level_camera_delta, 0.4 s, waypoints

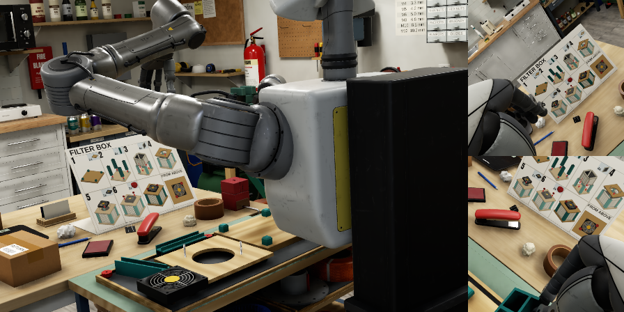R 17 399 1814, 3 96 -29, -79 20 58, 0, tips 17 42 134, 18 56 135, 7 48 68, -11 47 60. L -197 167 1587, 0 100 0, 56 0 -83, 104, tips 9 10 133, 25 -112 135, 6 -113 135, -11 -113 131. Base. Camera 617, -1 21 98, 100 7 0

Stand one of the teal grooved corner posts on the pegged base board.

R434506439468502537500t504531485i506471484m500500500r500499500 L500500500500500500500
